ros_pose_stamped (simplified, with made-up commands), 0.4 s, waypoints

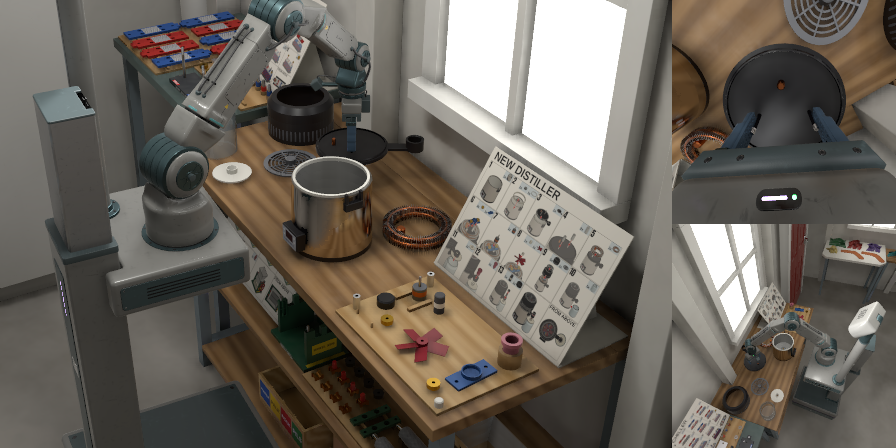R 587 221 130, 1 -1 -100, 47 88 -1, 82. Base. Camera -460 -1819 1363, 37 75 -55, 90 -44 0
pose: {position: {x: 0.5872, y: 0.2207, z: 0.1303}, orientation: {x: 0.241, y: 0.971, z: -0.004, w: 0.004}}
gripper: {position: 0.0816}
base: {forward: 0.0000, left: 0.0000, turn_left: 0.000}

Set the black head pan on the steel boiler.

pose: {position: {x: 0.5339, y: 0.1465, z: 0.2472}, orientation: {x: 0.419, y: 0.908, z: -0.003, w: 0.003}}
gripper: {position: 0.0681}
